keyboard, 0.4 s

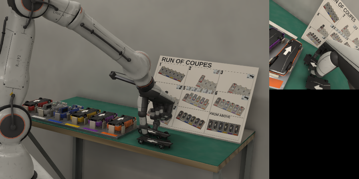R 83 479 1533, 0 100 1, 60 -1 80, 25, tips 21 34 176, 22 98 178, 9 61 96, -14 57 86, -29 56 78. Base. Camera 497, 1 21 98, 100 -5 0

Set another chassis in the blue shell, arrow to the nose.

> a26 r50 w15 e8 x15 middle 0 1 -5 ring -1 2 -4 little -1 2 -4
